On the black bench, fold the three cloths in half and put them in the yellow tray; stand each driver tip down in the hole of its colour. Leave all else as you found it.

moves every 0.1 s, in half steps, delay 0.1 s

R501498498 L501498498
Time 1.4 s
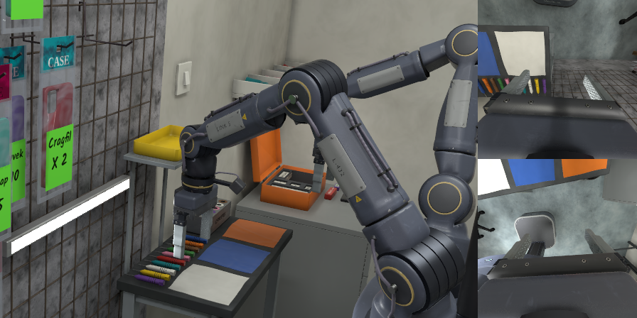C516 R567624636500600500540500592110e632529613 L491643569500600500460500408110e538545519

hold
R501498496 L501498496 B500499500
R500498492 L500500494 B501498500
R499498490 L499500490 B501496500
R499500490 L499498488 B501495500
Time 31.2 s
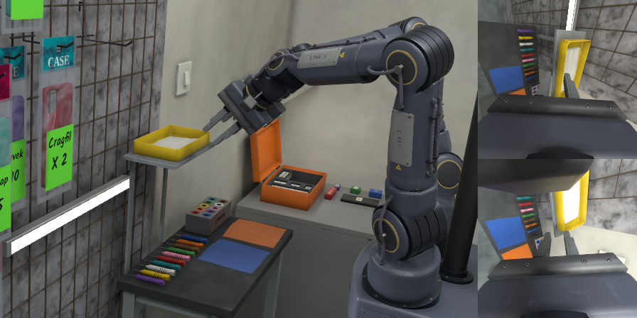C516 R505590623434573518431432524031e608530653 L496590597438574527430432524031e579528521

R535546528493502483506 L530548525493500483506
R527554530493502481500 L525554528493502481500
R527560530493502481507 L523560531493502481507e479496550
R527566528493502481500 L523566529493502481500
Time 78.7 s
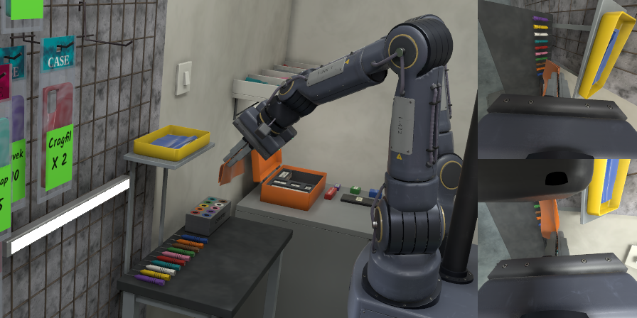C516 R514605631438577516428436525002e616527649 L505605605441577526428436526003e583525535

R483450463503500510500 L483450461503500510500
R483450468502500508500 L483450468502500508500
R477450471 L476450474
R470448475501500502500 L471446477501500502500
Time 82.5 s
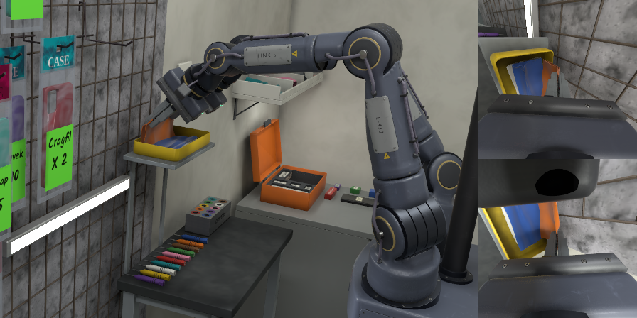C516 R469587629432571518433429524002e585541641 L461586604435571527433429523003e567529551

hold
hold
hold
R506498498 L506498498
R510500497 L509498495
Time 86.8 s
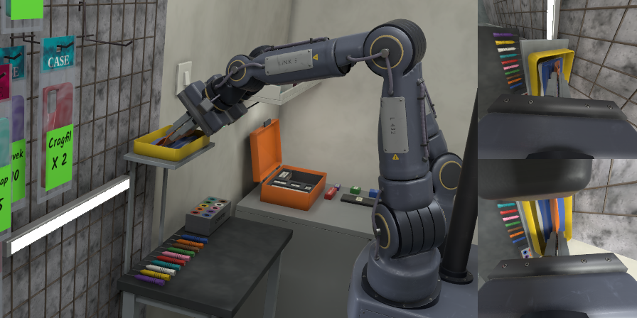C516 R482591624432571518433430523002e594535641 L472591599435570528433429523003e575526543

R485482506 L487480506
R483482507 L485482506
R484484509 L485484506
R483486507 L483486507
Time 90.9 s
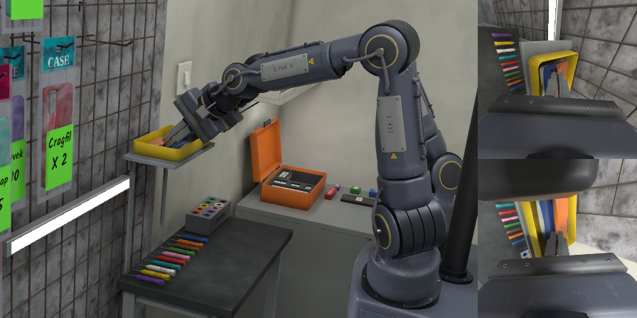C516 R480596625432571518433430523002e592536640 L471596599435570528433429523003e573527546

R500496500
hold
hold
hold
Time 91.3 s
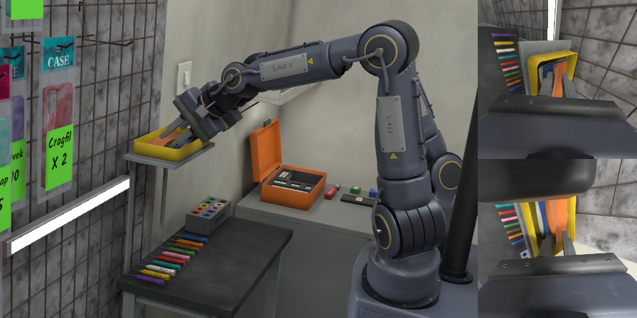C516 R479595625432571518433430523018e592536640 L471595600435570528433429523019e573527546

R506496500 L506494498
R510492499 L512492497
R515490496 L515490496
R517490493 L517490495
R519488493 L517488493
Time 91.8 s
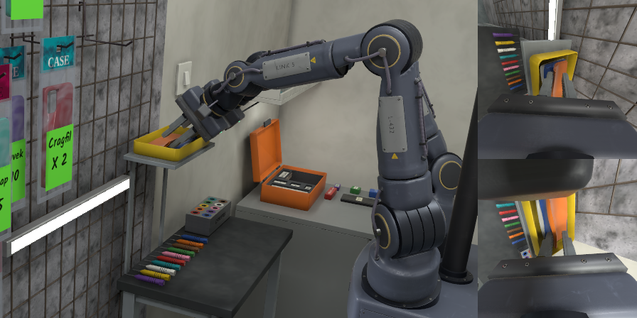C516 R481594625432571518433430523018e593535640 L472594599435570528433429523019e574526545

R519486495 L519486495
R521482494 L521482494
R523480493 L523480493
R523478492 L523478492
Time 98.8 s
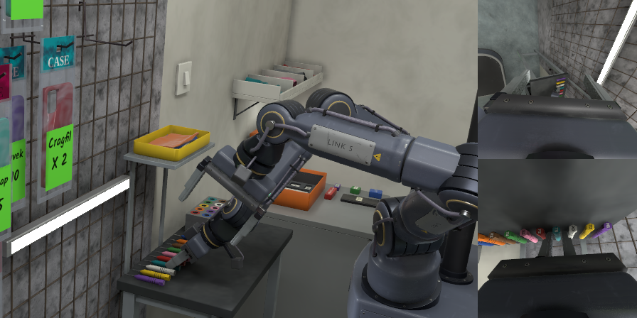C516 R477675611434571523467500405018e561571615 L499608521455587521418450528110e594563470

hold
hold
R502498499500500500494
hold
hold
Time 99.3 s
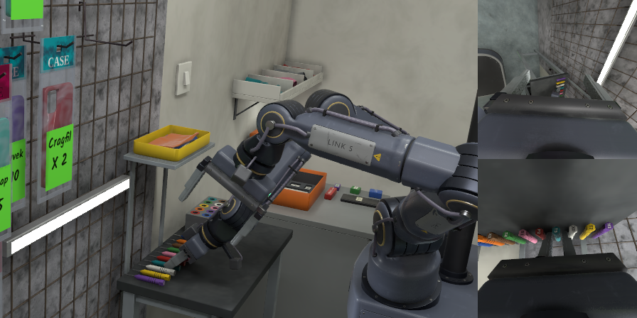C516 R477675611434571523467500406018e561572615 L499608521455587521418450528110e594563470

R502500501500500500495
hold
hold
hold
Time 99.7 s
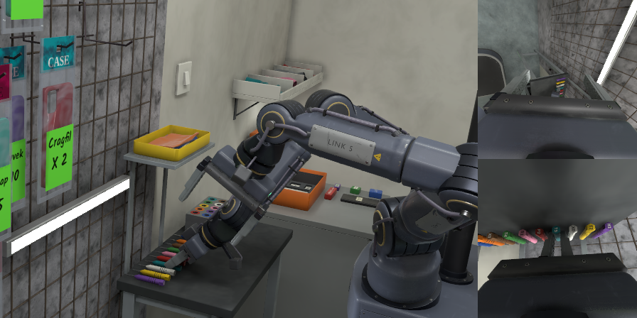C516 R477675611434571523467500406011e561572615 L499608521455587521418450528110e594563470

R502500501500500500496
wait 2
R504492501
R504486501
R504482499
R504482501
R504482501
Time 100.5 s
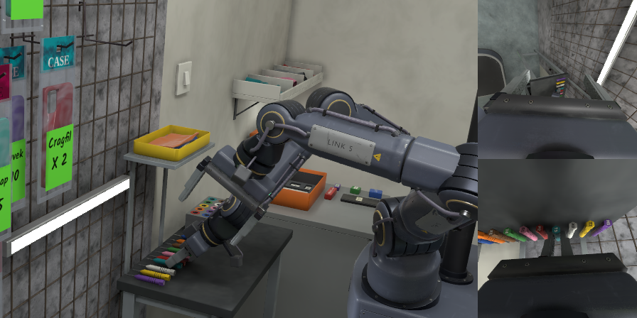C516 R477674611434571523467500405011e562570616 L499608521455587521418450528110e594563470

R504484499
R504490499
hold
hold
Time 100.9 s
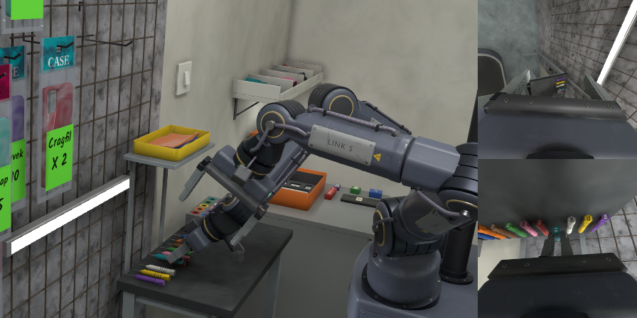C516 R477671611434571523467500405011e563568616 L499608521455587521418450528110e594563470

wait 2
R508492506494504502500
R514486513491510505500
R520480519487514506500
R525476522483518507500
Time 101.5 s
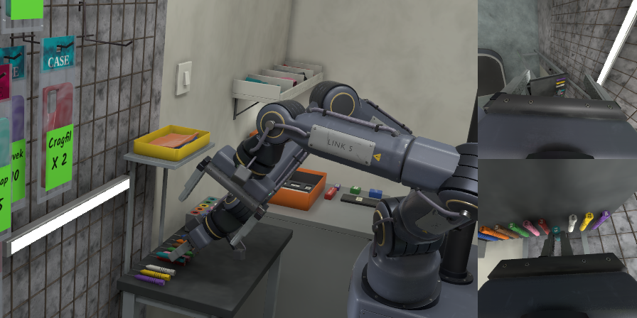C516 R478670612434571523465497406011e564567617 L499608521455587521418450528110e594563470

R530474527479522508500
R531472529477524508500
R531470531477526507500
R530472533477526507497
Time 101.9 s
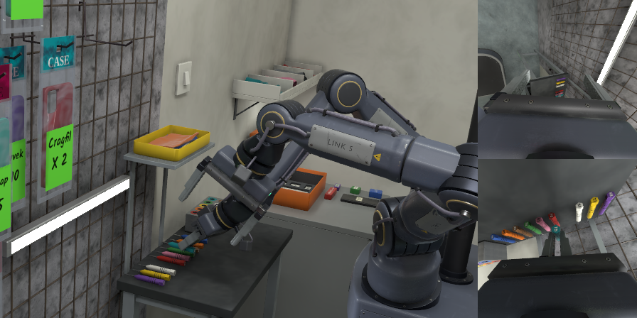C516 R484664617433571523451481415009e567559620 L499608521455587521418450528110e594563470

R528474534476526509500
R526476534476526509504
R524476535477526508500
R522480533477524508500
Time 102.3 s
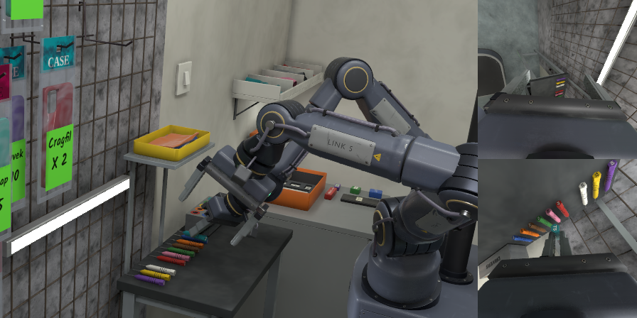C516 R490659625434571523437463432009e572553627 L499608521455587521418450528110e594563470

R520480536476526509504
R517482537477526508500
R517482537477524508504
R517482537477524508500
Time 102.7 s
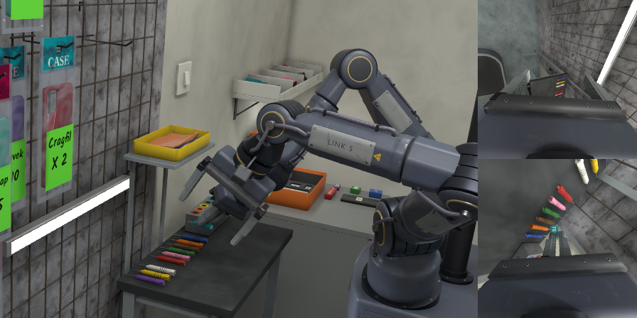C516 R494654632434571523428449453006e575549635 L499608521455587521418450528110e594563470

R517484539476526509504
R519486538476526509504
R517484537477524508504
R517484537477524508500
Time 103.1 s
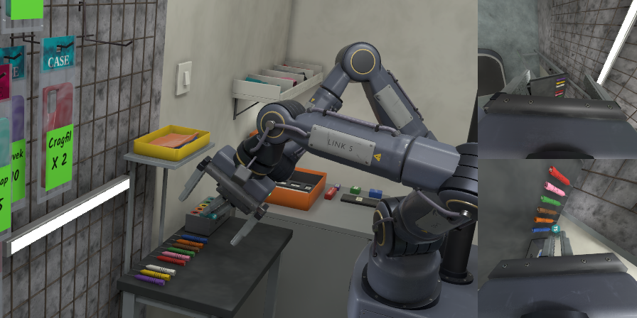C516 R496651639433571523425439474011e579546644 L499608521455587521418450528110e594563470

R517486537477524508500
R518486541476526509500
R517486537476526509500
R517488537477526508500
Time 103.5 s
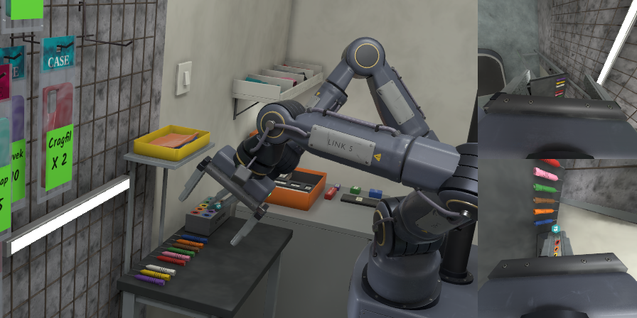C516 R500648648433571523428431503012e583544653 L499608521455587521418450528110e594563470

R517490537477524508500
R515490539477524508500
R515490537477524508500
R516492535476524509500
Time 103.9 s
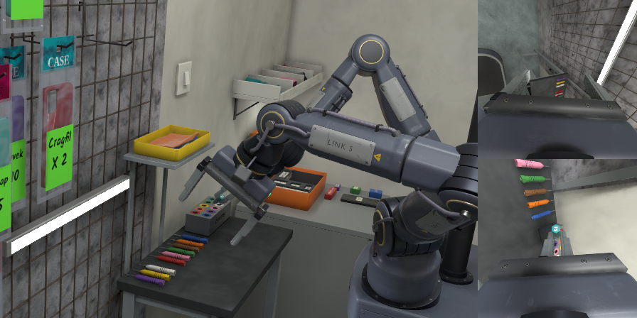C516 R503646657433571523435430529012e588543660 L499608521455587521418450528110e594563470

R514492535476526509500
R512494536477526508500
R510494537477524508500
R510494537476524509500
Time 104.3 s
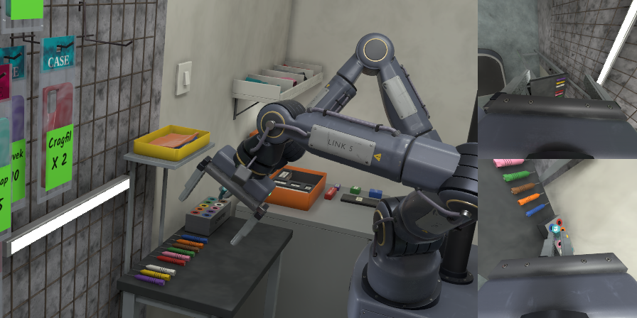C516 R505645664433571523447433552012e593543667 L499608521455587521418450528110e594563470

R506494538476526509500
R504494536477526508500
R502496537477524508500
R501496539477524508500
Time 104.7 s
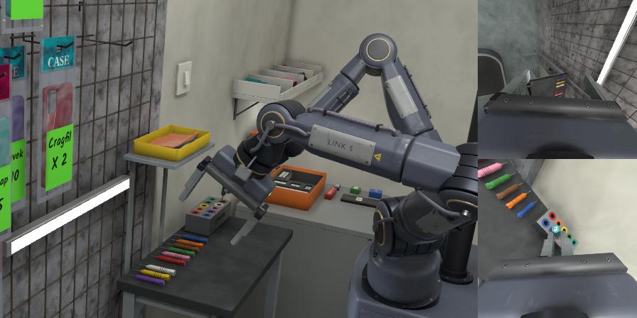C516 R506644672434571523463442573012e596544672 L499608521455587521418450528110e594563470

R498496538477524508500
R496496538477524508500
R495496541476526509500
R494496539476526509500
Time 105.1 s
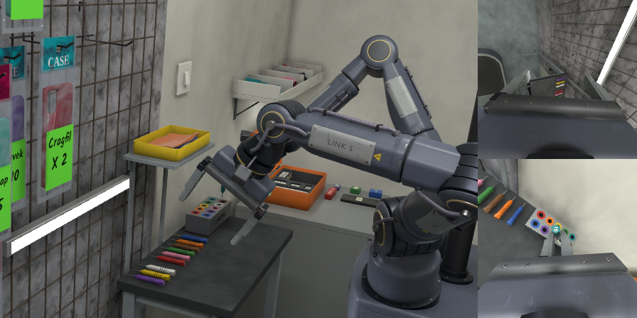C516 R505643681433571523481455587012e599545677 L499608521455587521418450528110e594563470

R494496537477524508500
R492496538477524508500
R492498540477526508500
R492500540477524508500
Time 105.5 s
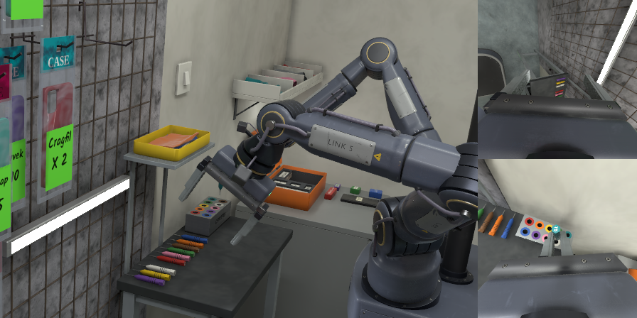C516 R503642689434571523502471596012e599547680 L499608521455587521418450528110e594563470

R491502540476526509500
R488504539477524508500e490512509
R487508535479522508500e486514508
R487510529483518507500
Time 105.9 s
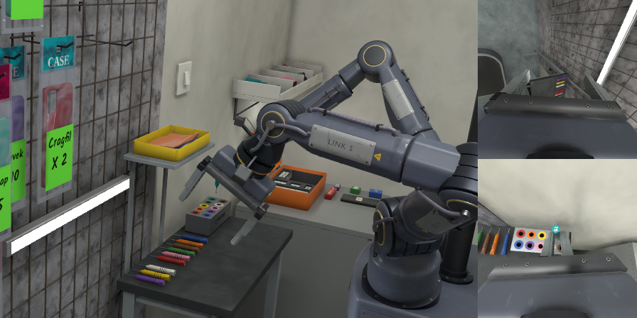C516 R501643698434571523521489597012e598549682 L499608521455587521418450528110e594563470

R492510523489514505500
R496506514493508504500
R498500507497504503500
R501498502498502501500
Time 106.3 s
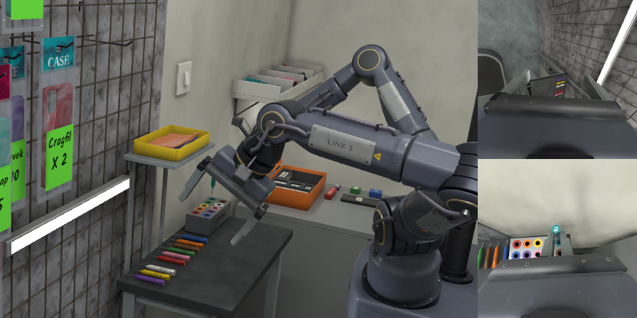C516 R498646703433571523532499595012e596552684 L499608521455587521418450528110e594563470

hold
hold
R502502501499500498500
R504506501
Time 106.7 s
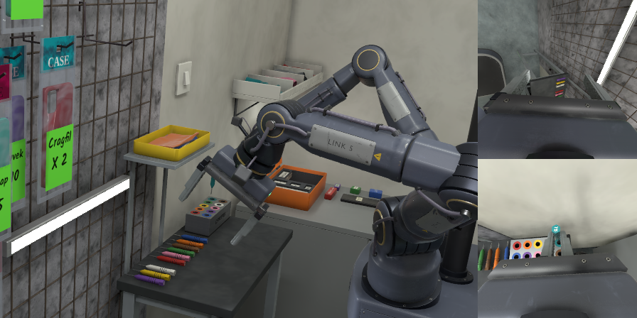C516 R498646703433571523533500594012e596552684 L499608521455587521418450528110e594563470

R504510501498500494500
R504512499498500492500
R503512497
R504514501
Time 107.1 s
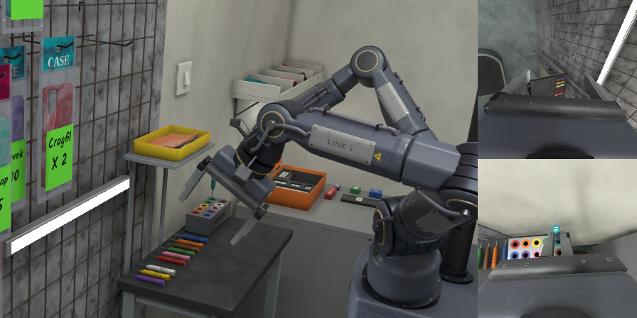C516 R498647703436573522533500594012e595553685 L499608521455587521418450528110e594563470

R502514501
R502514499
R502512499
R502510499
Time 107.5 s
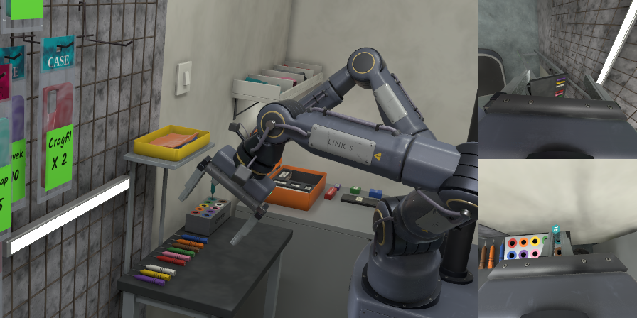C516 R498651703437574522533500594012e593554684 L499608521455587521418450528110e594563470

R502508499
hold
R502502501
R502500501
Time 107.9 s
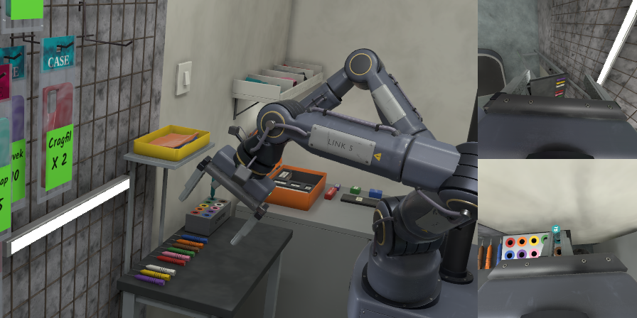C516 R498653703437574522533500594012e592555684 L499608521455587521418450528110e594563470

hold
hold
R502500499
R502506499
R502510499
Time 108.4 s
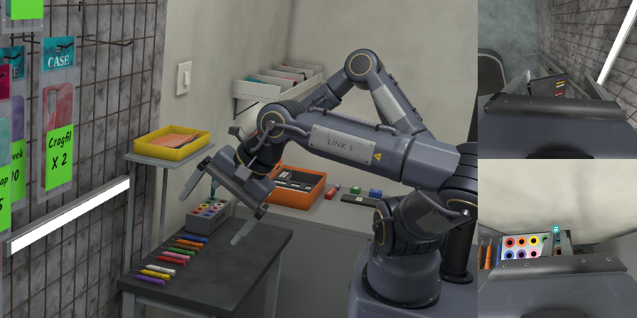C516 R498653703437574522533500594012e592555684 L499608521455587521418450528110e594563470

R502510499
R502508501
R502508501
R502508499
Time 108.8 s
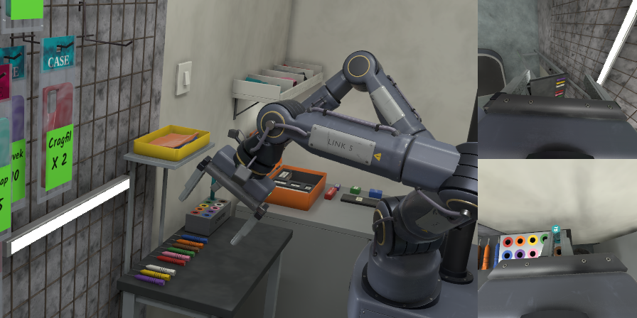C516 R498655703437574522533500594012e591557685 L499608521455587521418450528110e594563470

R502508499
R502508499
R502508501
R502508499
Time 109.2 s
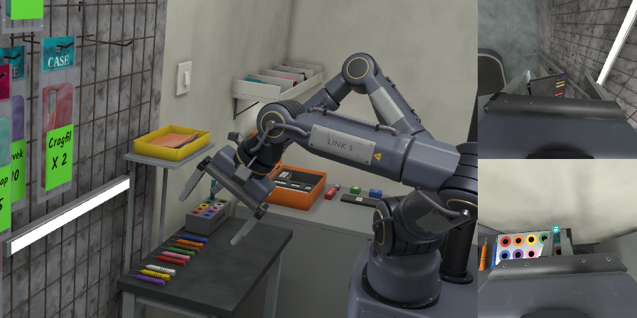C516 R498657703437574522533500594012e591559686 L499608521455587521418450528110e594563470

R502508499
R502508499
R502508501
R502506499
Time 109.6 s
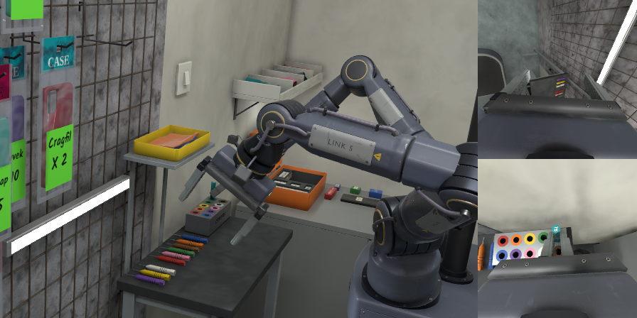C516 R498660703437574522533500594012e591561688 L499608521455587521418450528110e594563470

hold
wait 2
R502500501500500500510
R502500501500500500507
hold
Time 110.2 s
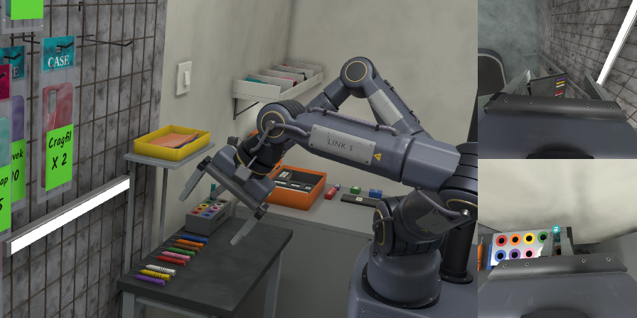C516 R498661703437574522533500594012e591562689 L499608521455587521418450528110e594563470

hold
hold
hold
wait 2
R506494498
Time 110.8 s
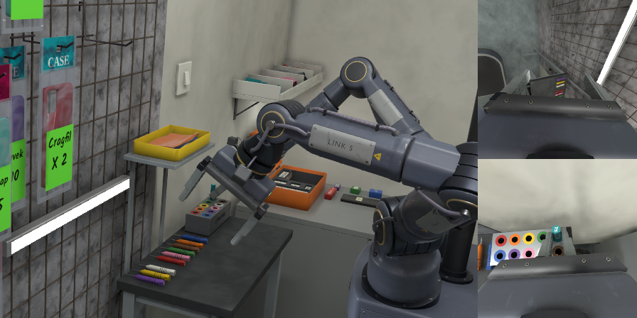C516 R498661703437574522533500594019e591562689 L499608521455587521418450528110e594563470

R513484496
R523474492500498500500
R530468489502496499500
R535468484508492500500
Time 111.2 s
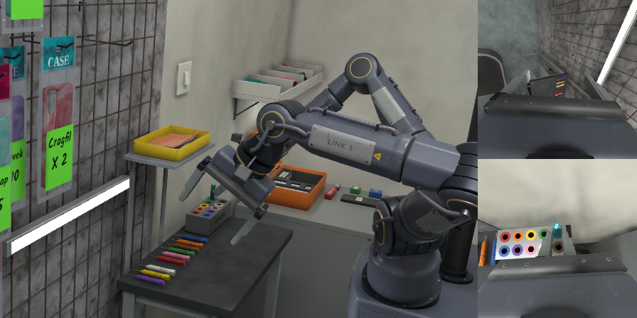C516 R502657702437574522532500595019e593559688 L499608521455587521418450528110e594563470

R540468474516484498500
R542470465522476496500
R538472458524474495500e530470487
R531478456524476497500e519476486
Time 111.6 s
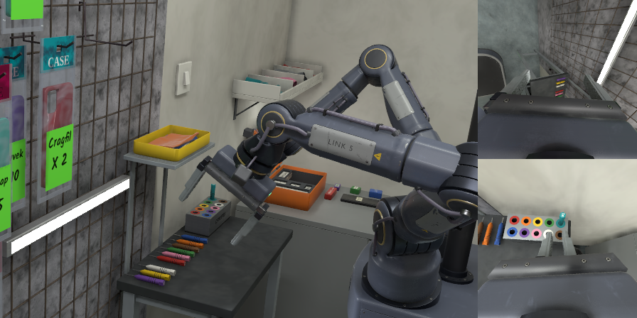C516 R510650696435573522519486597019e602552688 L499608521455587521418450528110e594563470

R518486460524476495500e507486490 L502498499
R509494466523474493500e499492488
R504498470525474493500e491492482
R501498473523476493500e486492481
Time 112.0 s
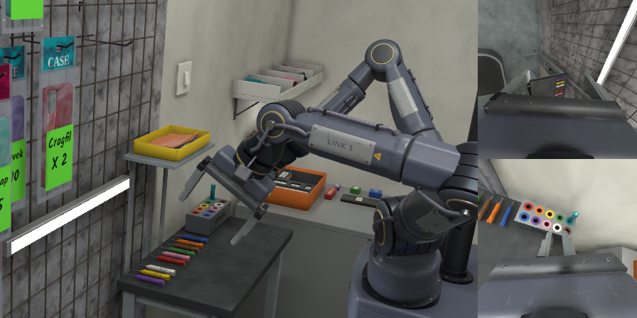C516 R513648687433571523499469595019e604548685 L499608521455587521418450528110e594563470

R500500471523476492500e484490480
R498500471524474491500e482492480
R498500471524476491500
R498500471523476492500
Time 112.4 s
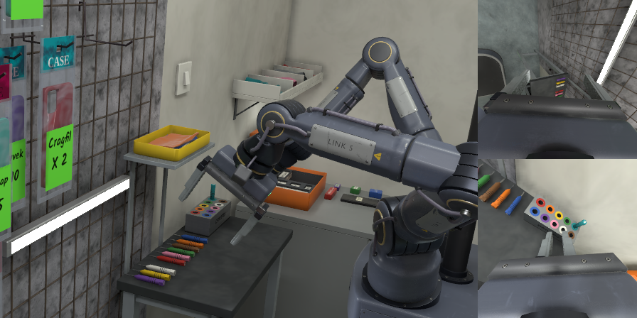C516 R513648681433570523480452586019e601547681 L499608521455587521418450528110e594563470

R498500471523474492500
R496500472523474492500
R496500472523476492500
R496500472523476492500
